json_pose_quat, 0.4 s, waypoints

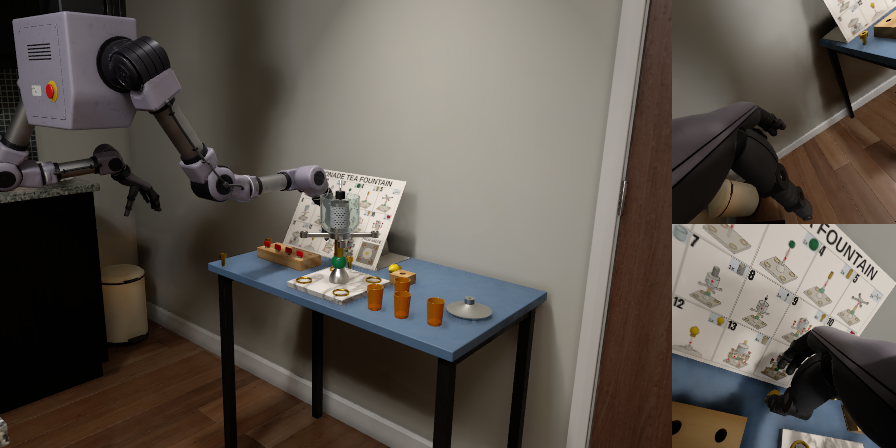R 643 -282 97, 1 6 -100, 96 -27 -1, 38, tips 15 20 125, 23 73 125, 5 74 126, -11 40 66, -27 38 59. L 346 344 128, 0 0 -100, -100 0 0, 96, tips 15 12 123, 26 -105 124, 5 -106 125, -16 -106 122, -40 -102 103. Base. Camera -673 -1414 562, 74 63 -24, 65 -76 1
{"right": {"position": [0.643, -0.282, 0.097], "rotation": [0.020, -0.795, -0.606, -0.022], "gripper": 0.038, "thumb": [0.015, 0.020, 0.125], "index": [0.023, 0.073, 0.125], "middle": [0.005, 0.074, 0.126], "ring": [-0.011, 0.040, 0.066], "little": [-0.027, 0.038, 0.059]}, "left": {"position": [0.346, 0.344, 0.128], "rotation": [0.001, -0.707, 0.707, 0.000], "gripper": 0.096, "thumb": [0.015, 0.012, 0.123], "index": [0.026, -0.105, 0.124], "middle": [0.005, -0.106, 0.125], "ring": [-0.016, -0.106, 0.122], "little": [-0.040, -0.102, 0.103]}, "base": [0.000, 0.000, 0.000]}

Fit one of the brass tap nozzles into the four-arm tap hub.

{"right": {"position": [0.639, -0.299, 0.040], "rotation": [0.017, -0.800, -0.599, -0.021], "gripper": 0.039, "index": [0.023, 0.074, 0.125], "middle": [0.005, 0.075, 0.125]}, "left": {"position": [0.346, 0.344, 0.126]}}
